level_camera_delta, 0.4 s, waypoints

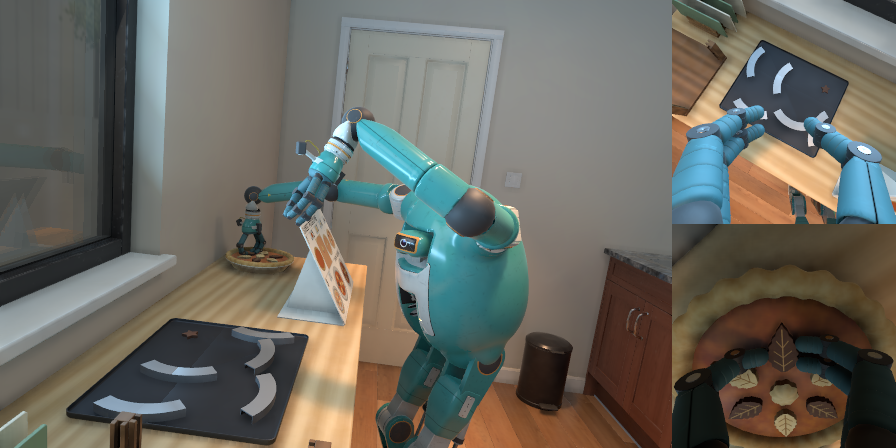R -290 460 1787, 1 100 2, 56 -2 83, 26, tips 0 -24 129, 12 19 131, -12 20 130. L -74 151 970, -50 84 -20, -36 1 93, 44, tips 0 31 146, 12 -30 146, -12 -30 146. Base. Camera 496, 2 17 99, 99 -10 0

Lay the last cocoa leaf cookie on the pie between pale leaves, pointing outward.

R500496501500500500507t500496500i500504500m500504500 L500500500500500500501t500500500i500500500m500500500 B500500500
